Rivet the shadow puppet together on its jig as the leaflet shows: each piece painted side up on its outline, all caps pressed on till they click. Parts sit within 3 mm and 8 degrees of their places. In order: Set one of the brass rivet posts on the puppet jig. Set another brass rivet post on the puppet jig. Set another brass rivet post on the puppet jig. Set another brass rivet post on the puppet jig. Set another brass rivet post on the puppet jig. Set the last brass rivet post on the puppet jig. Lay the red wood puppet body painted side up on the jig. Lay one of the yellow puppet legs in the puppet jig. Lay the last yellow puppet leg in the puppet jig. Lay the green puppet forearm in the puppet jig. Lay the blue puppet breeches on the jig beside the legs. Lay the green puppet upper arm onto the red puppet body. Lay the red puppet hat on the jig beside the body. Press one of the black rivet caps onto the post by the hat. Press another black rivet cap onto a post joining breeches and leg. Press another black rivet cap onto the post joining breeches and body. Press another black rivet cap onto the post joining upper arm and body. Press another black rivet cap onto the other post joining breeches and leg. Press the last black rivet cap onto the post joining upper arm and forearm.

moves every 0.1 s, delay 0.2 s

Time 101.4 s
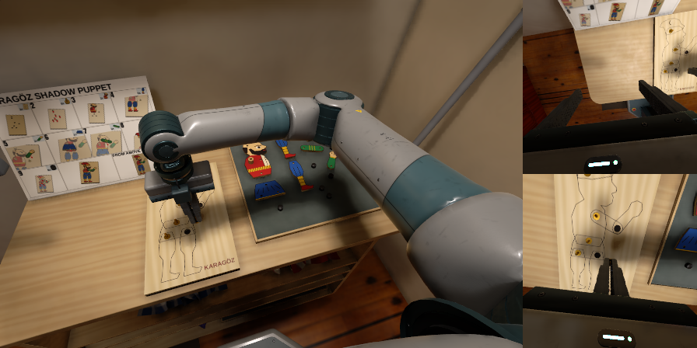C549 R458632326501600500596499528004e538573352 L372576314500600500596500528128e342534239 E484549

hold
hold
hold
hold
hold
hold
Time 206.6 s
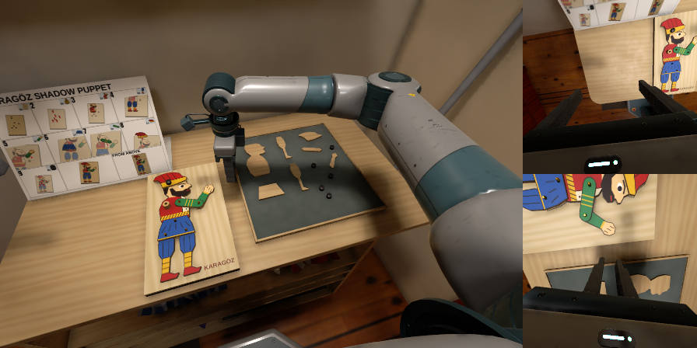C549 R487632363499600501500499600024e572564355 L372576313500600500596500528128e342534238 E484549

R576499498499510500500
R576500498499510500500
R576499498500511500500
R576499497500510499500
R576499497500510499500
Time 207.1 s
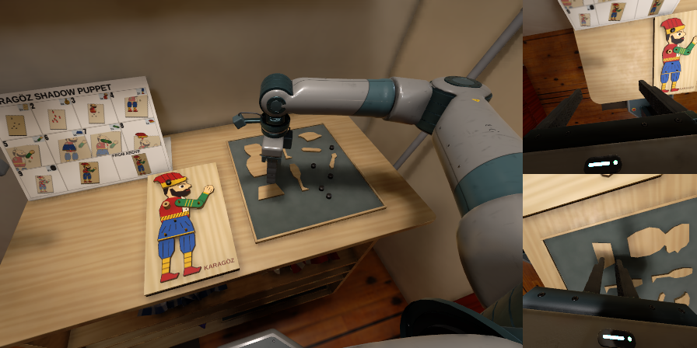C549 R516632363499600500513500599024e600563348 L372577313500600500596500528128e341535238 E484549

R572502497499510499500
R567506498499510499500e554494466
R555510498500509500500
R541511499500508500500
R526509498
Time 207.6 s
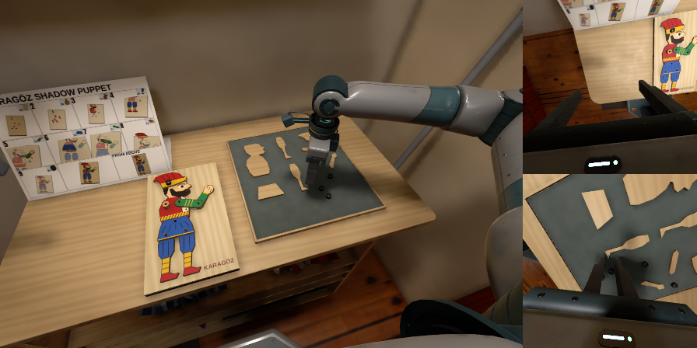C549 R543634363500600500527500596024e623561335 L372577314500600500596500528128e341535239 E484549

hold
hold
R502500500500501499500
hold
hold
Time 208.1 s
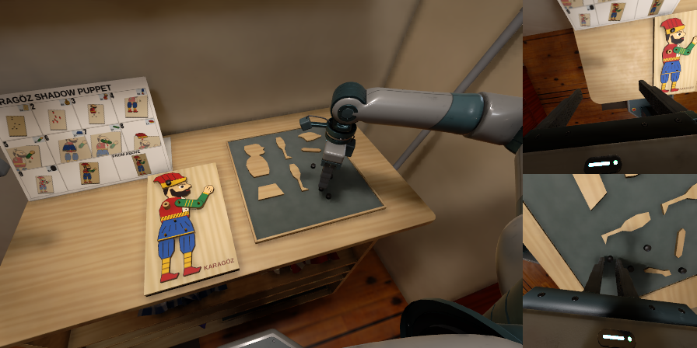C549 R549637363500600500531500595024e628562331 L372577314500600500596500528128e341535239 E484549

R500500499
R500505499
R500511499
R501516499
R501519499
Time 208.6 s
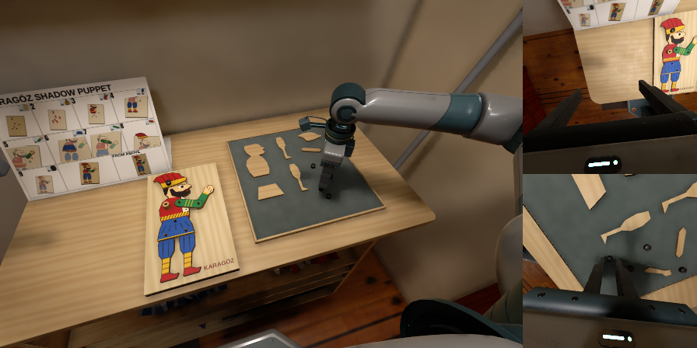C549 R549638363500600500532500595024e628562332 L372577314500600500596500528128e341535239 E484549

R500518499
R500514499
R500508500
hold
hold
